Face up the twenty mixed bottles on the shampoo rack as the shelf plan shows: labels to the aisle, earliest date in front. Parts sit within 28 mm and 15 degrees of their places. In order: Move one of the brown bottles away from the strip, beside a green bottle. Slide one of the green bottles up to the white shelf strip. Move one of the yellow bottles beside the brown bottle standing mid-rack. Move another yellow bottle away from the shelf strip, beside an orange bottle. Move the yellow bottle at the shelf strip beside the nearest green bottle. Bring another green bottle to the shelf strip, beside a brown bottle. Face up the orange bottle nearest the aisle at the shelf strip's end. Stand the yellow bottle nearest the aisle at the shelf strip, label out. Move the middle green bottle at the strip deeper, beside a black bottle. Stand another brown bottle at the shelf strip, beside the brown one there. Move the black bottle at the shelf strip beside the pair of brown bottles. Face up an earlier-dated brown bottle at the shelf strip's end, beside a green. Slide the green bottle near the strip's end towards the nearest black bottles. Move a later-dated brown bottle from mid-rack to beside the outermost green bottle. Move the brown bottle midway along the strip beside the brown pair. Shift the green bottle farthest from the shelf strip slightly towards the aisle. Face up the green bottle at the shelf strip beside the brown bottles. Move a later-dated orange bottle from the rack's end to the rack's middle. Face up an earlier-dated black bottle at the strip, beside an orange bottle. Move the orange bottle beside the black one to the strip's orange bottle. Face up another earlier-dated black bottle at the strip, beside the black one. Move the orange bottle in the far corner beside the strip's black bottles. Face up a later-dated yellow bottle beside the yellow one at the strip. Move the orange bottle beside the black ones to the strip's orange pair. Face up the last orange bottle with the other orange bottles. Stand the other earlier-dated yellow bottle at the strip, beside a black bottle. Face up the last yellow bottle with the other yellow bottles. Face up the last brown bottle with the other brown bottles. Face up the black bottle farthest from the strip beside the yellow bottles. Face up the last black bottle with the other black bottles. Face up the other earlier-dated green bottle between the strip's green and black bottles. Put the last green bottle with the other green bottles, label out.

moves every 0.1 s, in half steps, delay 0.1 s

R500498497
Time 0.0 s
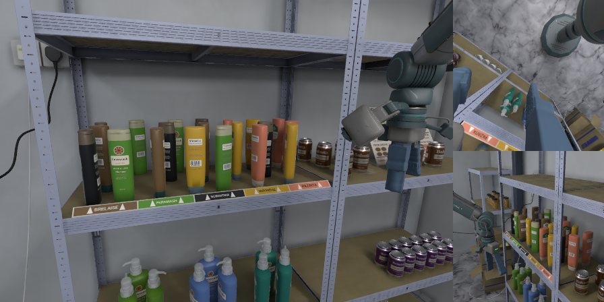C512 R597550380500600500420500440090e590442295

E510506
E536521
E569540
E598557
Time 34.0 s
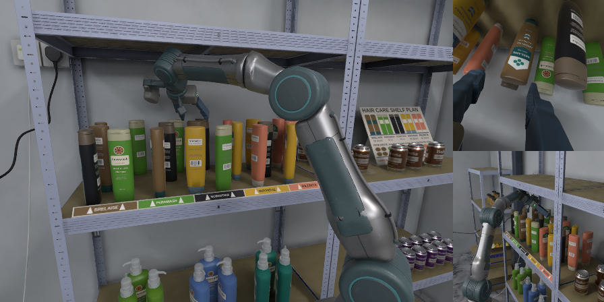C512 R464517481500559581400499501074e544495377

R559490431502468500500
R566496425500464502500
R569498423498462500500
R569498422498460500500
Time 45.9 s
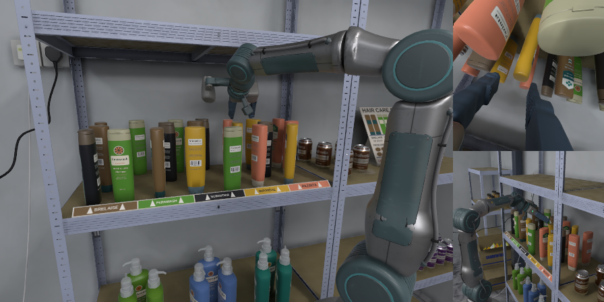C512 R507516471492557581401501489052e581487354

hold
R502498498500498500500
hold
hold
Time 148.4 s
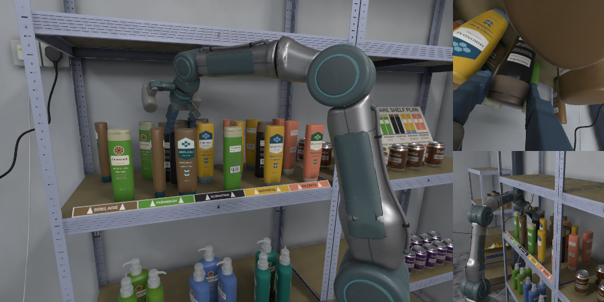C512 R454528456459575551421498439064e558489367

R502496484500462500500
R499496489501462499500
R500496492501464499500
R502494493500464500500
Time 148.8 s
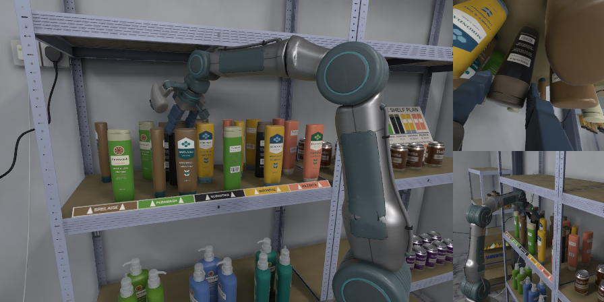C512 R454528454447576538441498419064e560489368

R504494495500466500500
R507494496502468499500
R509496495502470499500
R513496494502470499500
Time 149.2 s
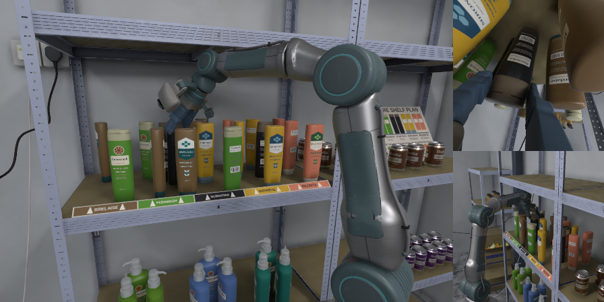C512 R454528453439576523462498407064e559489371

R519494492502472499500
R520494491502472499500
R520496490500472500500
R519498492500470500500
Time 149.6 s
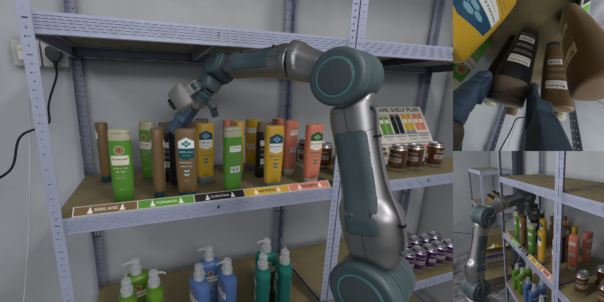C512 R457528451436576510482499402064e559490373

R519496493502470500500
R517494492502472500500
R515496489500472500500
R512496490500470500500
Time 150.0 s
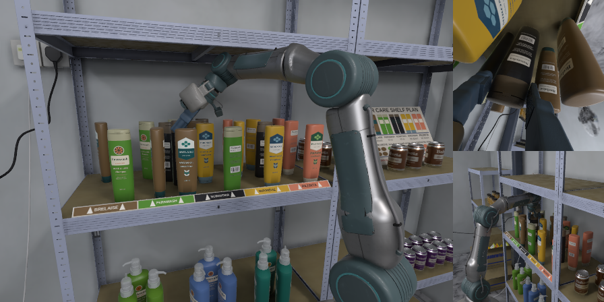C512 R460528450435576496504498400064e558491378

R512496491502466500500
R513496491502464500500
R513496494500466500500
R513498497500468500500
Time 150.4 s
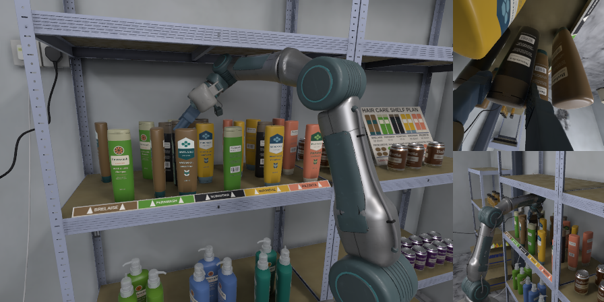C512 R462528448438576480528498404064e554494385

R511500499500476500500
R509502499501484503500
R508506497502490501500
R505508498
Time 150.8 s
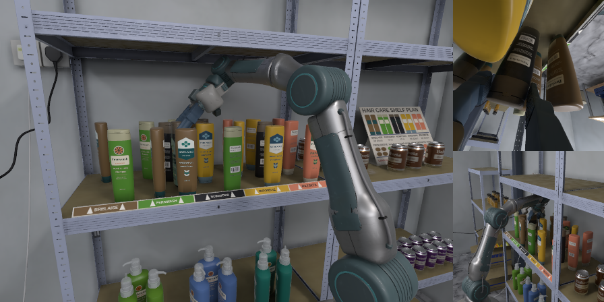C512 R464529448442576471544498410064e552496389

R503510499500500500500
R503510499
hold
hold
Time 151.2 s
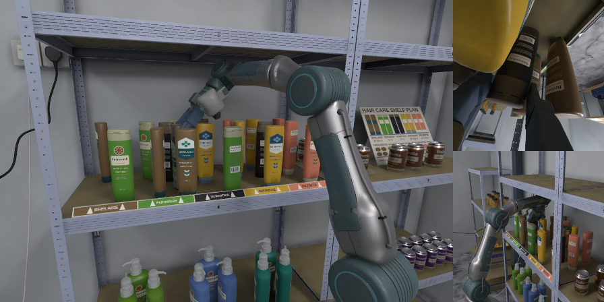C512 R464532448442576470544498410064e552495389

hold
hold
hold
R503502495501500498514
R504502491500500500512
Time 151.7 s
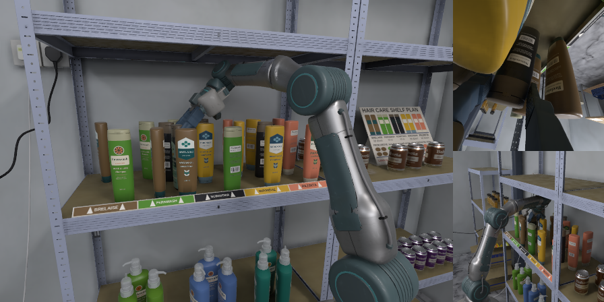C512 R464532448442576470544498410064e552495389

hold
hold
hold
hold
